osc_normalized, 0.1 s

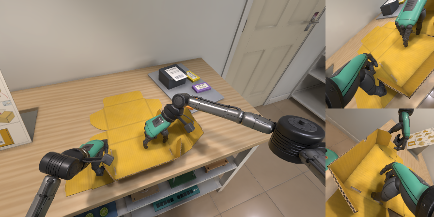R 541 -52 17, 0 0 -100, -2 100 0, 43, tips 15 8 125, 15 88 126, 6 44 68, -10 41 60, -21 40 55. L 514 146 45, -4 -15 -99, -95 31 0, 29, tips 15 -16 107, 16 -77 107, 6 -44 75, -10 -40 66, -22 -40 59. Base. Camera 183 72 614, 64 -27 -72, -35 -94 3

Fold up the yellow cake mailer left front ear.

[0.000, 0.000, 0.000, 0.000, 0.000, 0.000, 0.04, -0.004, -0.016, 0.000, -0.001, 0.013, -0.002, -0.001, 0.000, 0.017, 0.001, -0.007, 0.015, 0.001, -0.010, 0.012, 0.000, -0.054, 0.026, 0.060, -0.025, -0.126, 0.41, 0.000, 0.000, 0.000, 0.000, 0.000, 0.000, 0.000, 0.000, 0.000, 0.000, 0.000, 0.000, 0.000, 0.000, 0.000, 0.000, 0.000, 0.000]
